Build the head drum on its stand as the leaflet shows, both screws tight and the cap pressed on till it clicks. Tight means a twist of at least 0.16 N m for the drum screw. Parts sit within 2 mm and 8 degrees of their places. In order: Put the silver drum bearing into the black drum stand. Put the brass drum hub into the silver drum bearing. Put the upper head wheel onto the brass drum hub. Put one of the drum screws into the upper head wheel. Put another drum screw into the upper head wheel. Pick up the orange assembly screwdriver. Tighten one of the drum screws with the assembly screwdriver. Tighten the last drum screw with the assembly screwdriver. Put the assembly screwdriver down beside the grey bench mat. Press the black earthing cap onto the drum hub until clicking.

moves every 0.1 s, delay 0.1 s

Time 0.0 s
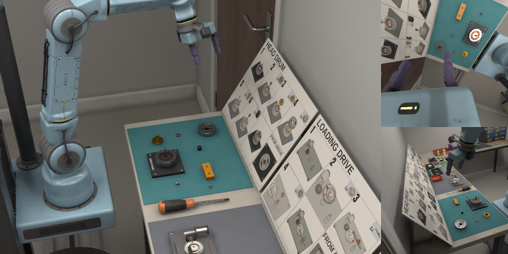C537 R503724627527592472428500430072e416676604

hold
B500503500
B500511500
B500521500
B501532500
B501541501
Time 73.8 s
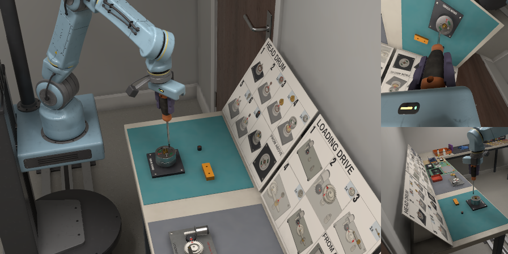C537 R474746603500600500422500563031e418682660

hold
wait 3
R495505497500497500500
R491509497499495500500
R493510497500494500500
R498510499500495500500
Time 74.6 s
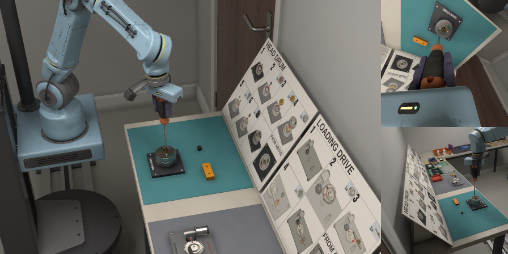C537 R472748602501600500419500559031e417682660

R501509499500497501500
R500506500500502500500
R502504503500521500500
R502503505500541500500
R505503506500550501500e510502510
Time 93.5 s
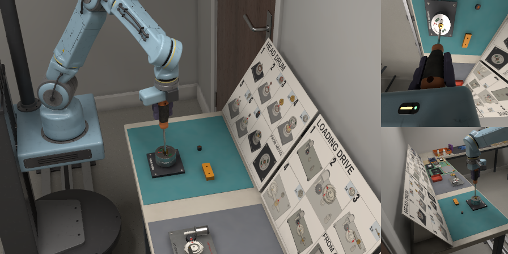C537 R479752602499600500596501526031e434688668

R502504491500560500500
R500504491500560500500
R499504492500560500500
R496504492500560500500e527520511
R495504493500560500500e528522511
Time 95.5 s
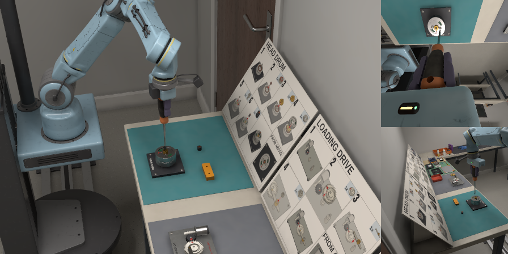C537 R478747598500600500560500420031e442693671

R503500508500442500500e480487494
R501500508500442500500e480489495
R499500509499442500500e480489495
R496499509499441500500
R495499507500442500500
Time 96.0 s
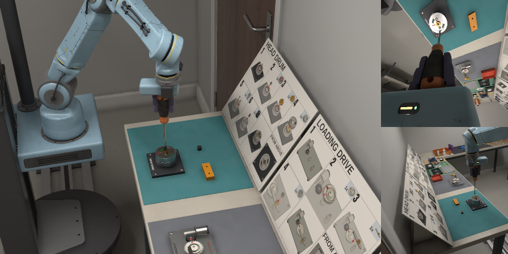C537 R479747602500600500598500517031e430686668

R494500505500444500500
R494500504500445500500
R493499504499446500500
R493500502499448500500
R492499499500448500500
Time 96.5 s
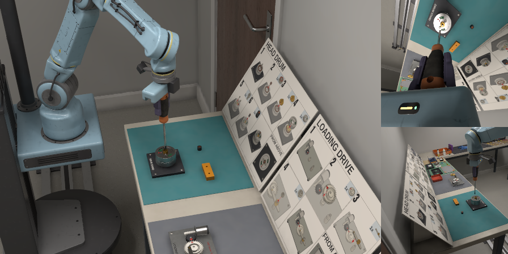C537 R476747605500600500535500594031e421683664

R494499499500462500500
R498500499500483500500
hold
R500500500
R499500500500500500500
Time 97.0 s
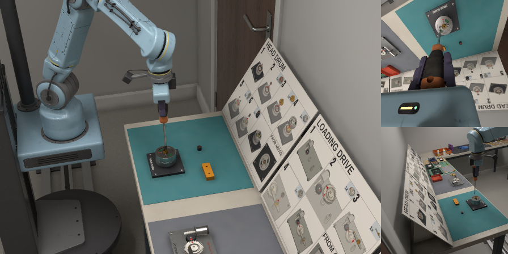C537 R474747604500600500491500600031e419682663

R500500500
hold
hold
R499500500500497500500
R497503498500479500500
R494507496500459500500
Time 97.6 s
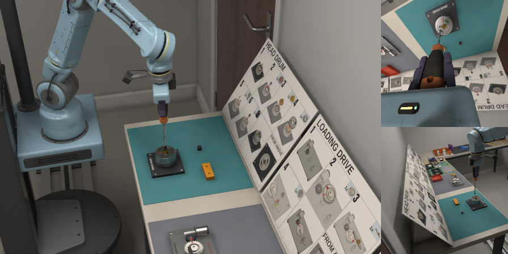C537 R474747604500600500485500599031e419682662

R493509494500450499500
R494509496499449499500
R497508496499458500500
R499507497500478500500
R500506500500503500500
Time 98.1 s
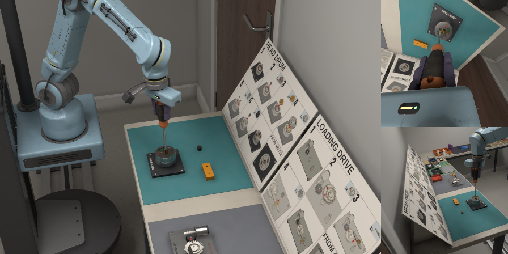C537 R471752602500600500418500557031e416682659

R502503504500529500500
R505502505500544501500
R507502504501550501500e511503509
R507503504500552500500
R508503503500554500500
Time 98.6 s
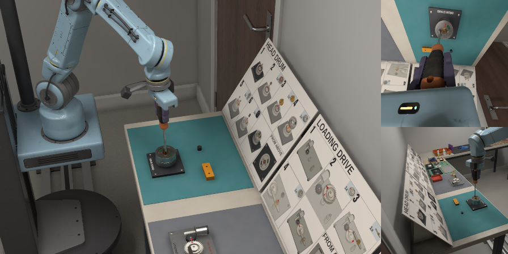C537 R473752603500600501458499591031e419682661

R509503501500554500500
R509503500500555500500
R509503499499555500500
R509503496500555500500
R507503495500557499500e520509509
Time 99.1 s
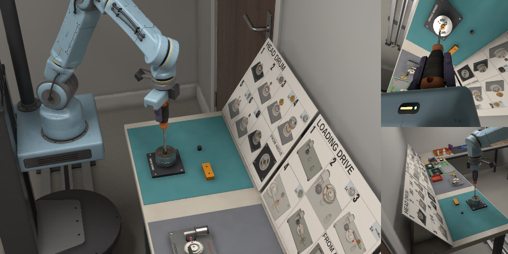C537 R477752604499600500562500578031e427685665

R506503494499557499500e520509510
R505503493499559500500e521511509
R504503491500560500500
R501503490500561500500
R499504492499561500500
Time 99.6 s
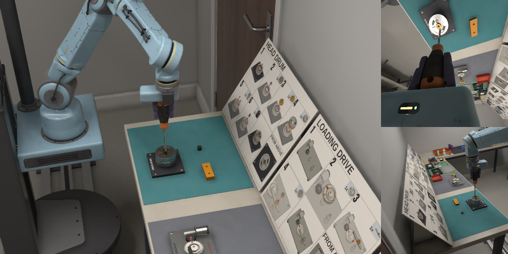C537 R479752601500600501600500494031e436690668

R499504492499560501500
R497504493499561501500e527519511
R494504493500560500500e528521511
R493504496499561500500
R493504498499560501500
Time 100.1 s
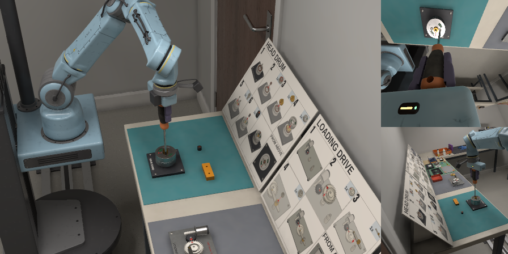C537 R478752597500600501538501408031e448698673

R492504500499560501500
R491504500500560500500
R494503501500553501500
R497499501500531501500
R501494501499505501500
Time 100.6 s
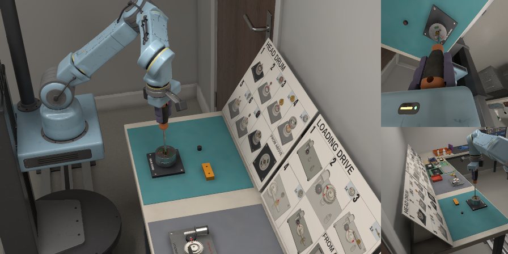C537 R473752597500600501434501425031e461711676

R503491500499475500500e489487499
R506490500499455500500
R507490499500448500500
R508491500500447500500
R507495501500447499500
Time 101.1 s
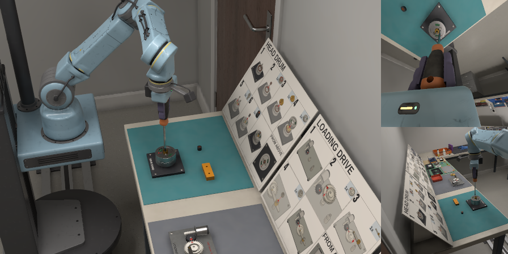C537 R476748596500600500491500400031e451700674

R506498504500447499500
R506499505500447500500
R507499506500446501500
R504499506500447500500
R502500507500447500500e482489495
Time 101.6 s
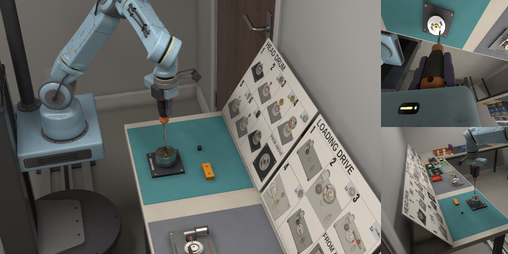C537 R479747598500600500579500439031e438691669

R500500508500447500500e483490496
R500500507500453500500e485491496
R499499503500473500500e490495497
R500500501500491500500
hold
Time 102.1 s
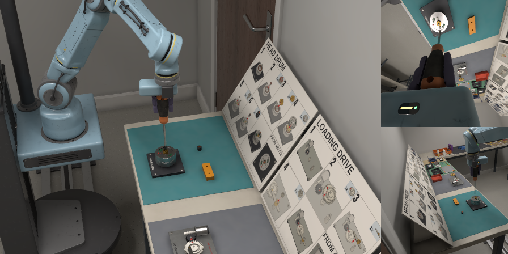C537 R480747601500600500600500509031e432688667

R499499500
hold
hold
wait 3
R498504503500475500500
R496509507499451500500
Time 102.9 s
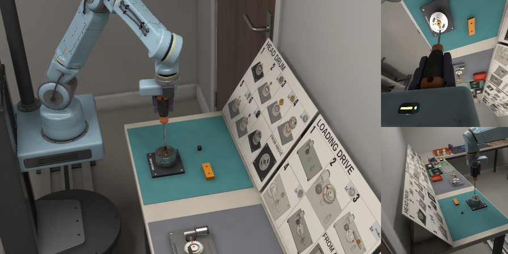C537 R479747601500600500599500513031e431687667

R494510507499442500500
R494509505500446500500
R496508502500465500500
R499506501500490500500
R503504500499519500500
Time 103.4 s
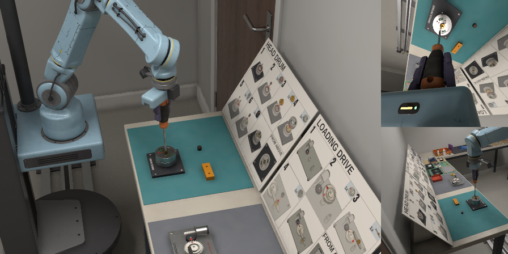C537 R477752604500600500556500583031e425684664

R506504496500542500500
R507503494500554500500e520509508
R506503493500558500500e523511509
R504503493499558500500e521511509
R503503491500559500500e522512508
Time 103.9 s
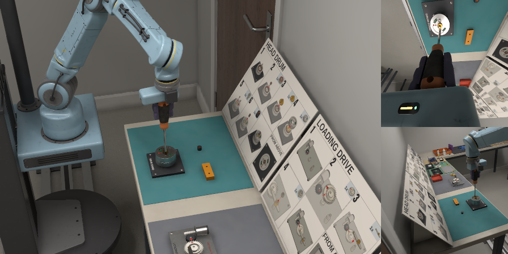C537 R479752602500600500597500525031e432687667

R501503491500560500500e523514508
R499503491500559500500e522515510
R497503493499559500500e523516510
R496503495499557500500e523516511
R497503497499539500500
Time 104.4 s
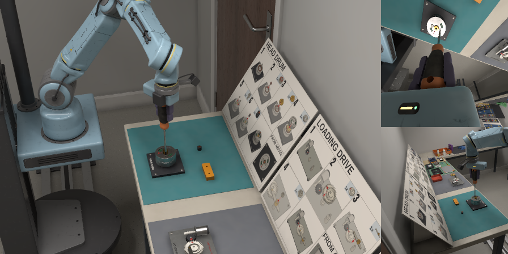C537 R479752598500600500567501426031e444695671

R499503498500517500500
hold
hold
hold
hold
hold
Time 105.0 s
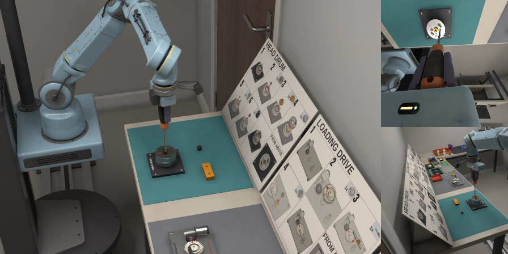C537 R478752597500600500537500407031e448697672

R495504499500505496500
R490506498500510492500
R488508497501518491500
R488510498502526492500
R489512498503533493500
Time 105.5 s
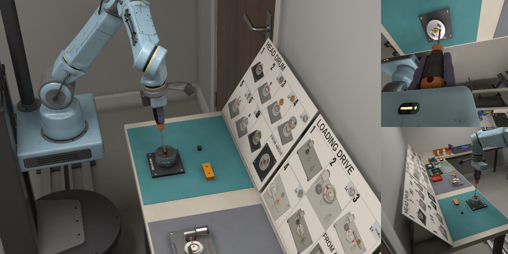C537 R472752596513599501513499401031e445695674

R489515498505538494500
R491516498507540495500
R493518499507539496500e522519509
R496518501506537497500e524522510
R497519502505534497500e523522510
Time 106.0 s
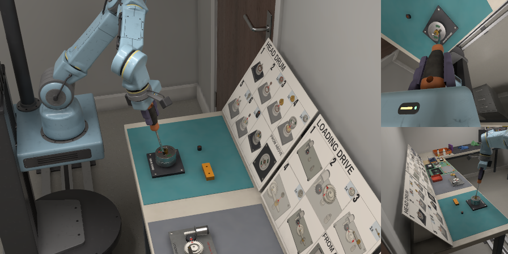C537 R465753596523597502449514415031e450699676

R501519501503522498500
hold
R508517500498504500500
R509517501
hold
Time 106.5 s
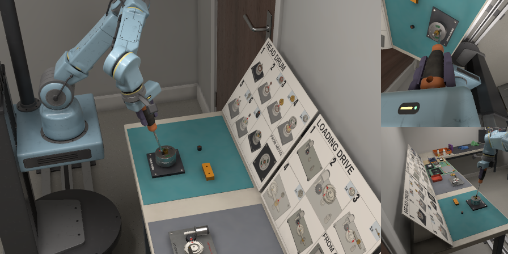C537 R463754596525597503435519426031e451701676

hold
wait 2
R512515505492498505500
R516512510487492510500
R517510505490484511500
R518508497497477511500
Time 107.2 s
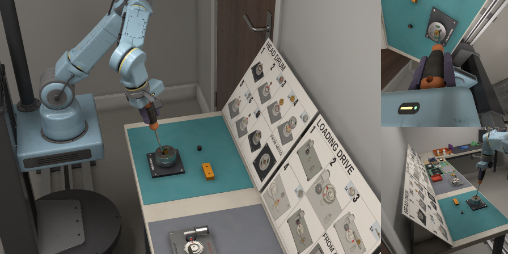C537 R467753599517598495441506419031e453703682

R520507492501470511500
R521504497499467511500
R518503498499467508500
R514502501499471505500
R508498501499482503500
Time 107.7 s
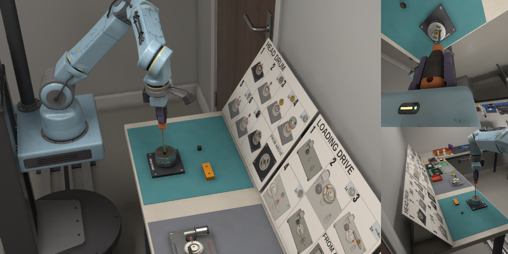C537 R476752596502600500492501400031e450700674

R503494501499491501500
R503491500500481500500
R505491502500465500500
R505491504500454500500
R505490506500449500500
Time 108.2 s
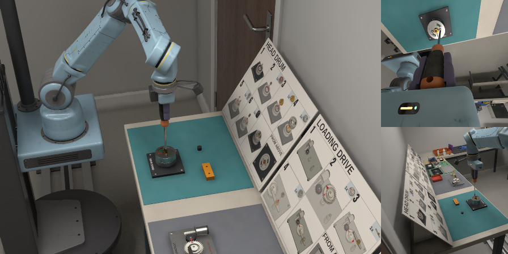C537 R478749597500600500537500407031e444695671

R504492507500446500500
R503495509500445500500e481487495
R501497510500446500500e482489497
R500498511500446500500
R497499512499446500500
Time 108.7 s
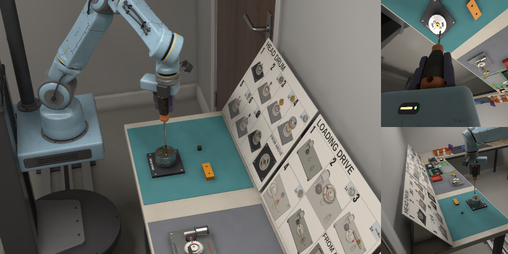C537 R480746601500600500598500483031e432688668

R495499512499446500500
R494499510500446500500
R493501509500446500500
R493501508500446500500
R492500506500446500500
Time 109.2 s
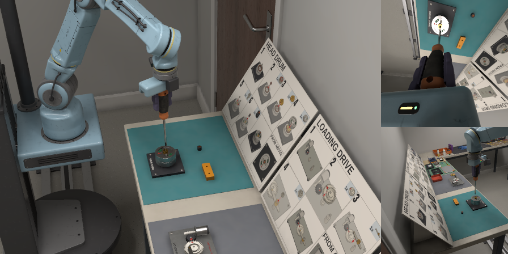C537 R477746607500600500566500575031e421683666

R492500504500446500500
R491501505499448500500
R492501504499449500500
R493500501500448500500
R494500499500451500500
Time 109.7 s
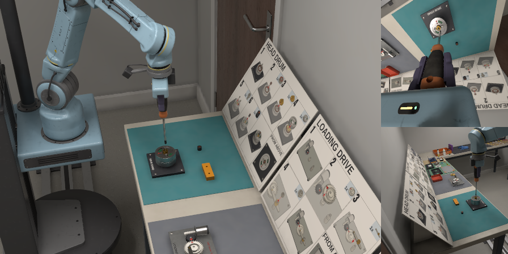C537 R473746610500600500484500599031e415680665

R494501499500458499500
R495500499500468499500
R498500499500479500500
R500500500500490500500
R500500500500497500500
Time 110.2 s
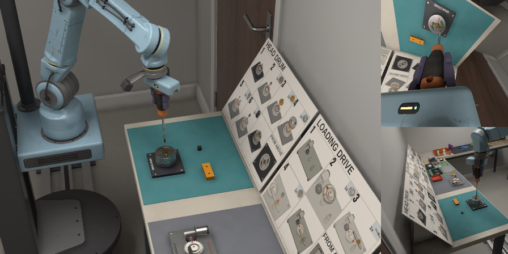C537 R471746609500600500423500564031e412680663

hold
R500500500500500500500
hold
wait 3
R499504496500480500500
R498509492500461500500
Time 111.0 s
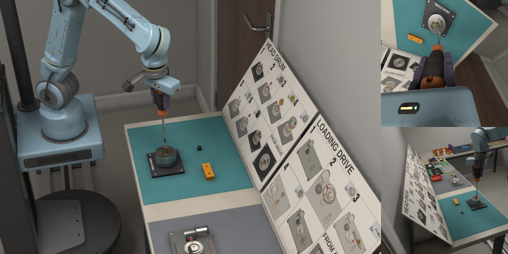C537 R471746609500600500420500560031e412680663

R498511492499455500500
R500510495499458500500
R501508496500474500500
R501507498501494500500
R498504503500519499500
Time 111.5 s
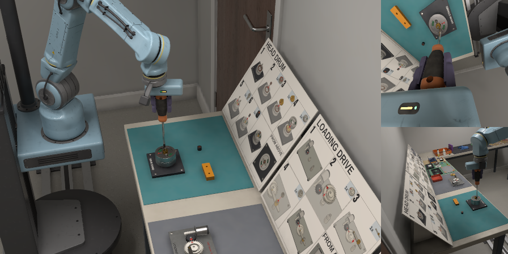C537 R470752606500600500400500500031e413680660

R498502505500539500500
R500502507500548501500
R502502507500550501500
R501502507500550500500e505500510
R502502505501550500500e506501509
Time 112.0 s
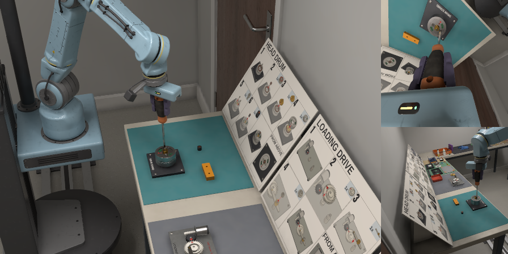C537 R470752609500600500426500567031e413680664

R505502505500550501500
R506502505500551501500
R507502503500553501500
R506502502500553500500
R507502500500552501500
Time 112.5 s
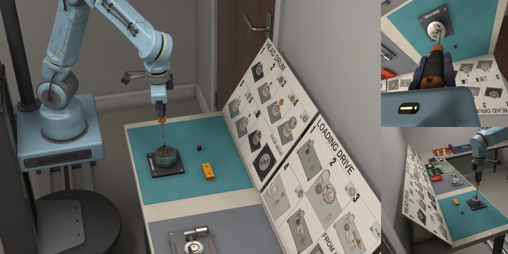C537 R473752611501600500511500599031e417681667

R507502499500552501500
R507503498500553501500
R507503496500555501500
R506503494500556501500
R505503493500558501500
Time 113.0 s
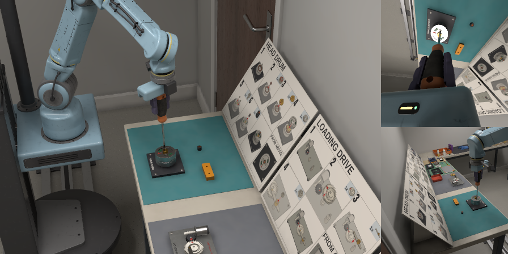C537 R477752610501600500589499546031e424683670

R503503491500559501500e521509510
R501503491500559501500e523511511
R499503491500560501500e523512511
R497503491500560501500
R497503491500560502500
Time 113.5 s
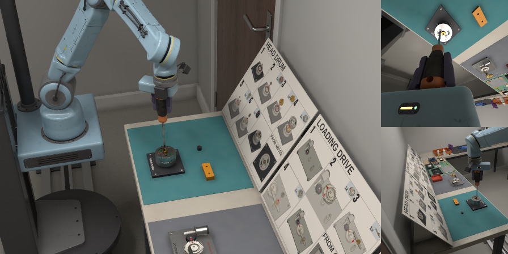C537 R478752606501600501582499443031e435689674

R495503493500560502500
R493503495499560502500
R491503497499558501500
R494499499499538501500
R497495498500512501500
